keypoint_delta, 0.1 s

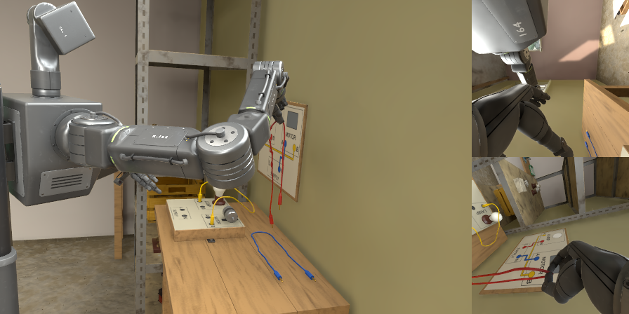R 132 113 1015, 51 80 33, -23 -24 94, 0, tips 14 32 91, 16 44 91, 5 38 52, -8 36 47, -18 35 43. L -215 328 998, 80 52 -29, 6 42 91, 81, tips 13 10 103, 18 -89 104, 3 -90 105, -11 -90 102, -24 -88 86. Base. Camera 492, 1 21 98, 100 -7 0

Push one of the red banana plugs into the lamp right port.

R500500500501501495499498504t501507497i501494497m500499501r500500500l500500500 L500500500 B500500500
